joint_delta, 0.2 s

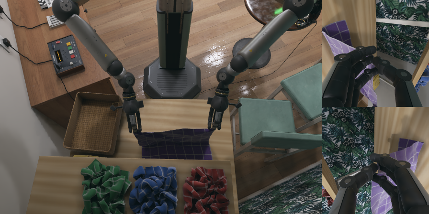R joints 87 39 -124 91 -7 -35 -65, 733 -186 1002, 79 14 -60, -59 -11 -80, 0, tips 0 -4 145, 23 -1 145, 0 12 149, -23 -5 144. L joints 89 41 -122 96 -13 -37 -62, 719 182 1024, 78 -13 -61, 60 -11 79, 0, tips 0 4 144, 23 -7 145, 0 -10 149, -23 5 144. Torso joints 882. Base. Camera 1026 -31 2008, -38 -3 -93, -3 100 -3

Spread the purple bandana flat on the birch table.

R486506494515509488496500t500512494i500501500m500486495r500500500 L482505491516515483492500t500491495i500500500m500512495r500500500 B500500500
